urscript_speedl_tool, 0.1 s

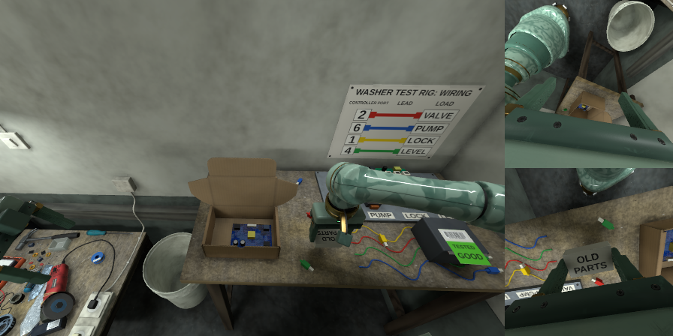R 204 510 283, 2 100 -2, -100 2 0, 73. L -409 409 200, 41 91 10, -24 0 97, 110. Base. Head -13 42. Camera 615, 0 67 74, 100 0 0

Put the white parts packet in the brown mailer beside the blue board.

speedl(in_tool([0.035, 0.087, -0.023, 0.01, 0.14, -0.71]), a=5) # right
rq_move(106) # right
speedl(in_tool([0.000, 0.000, 0.000, 0.00, 0.00, 0.00]), a=5) # left
rq_move(0) # left
set_base([0.000, 0.000, 0.00])
set_head([0.00, 0.00])
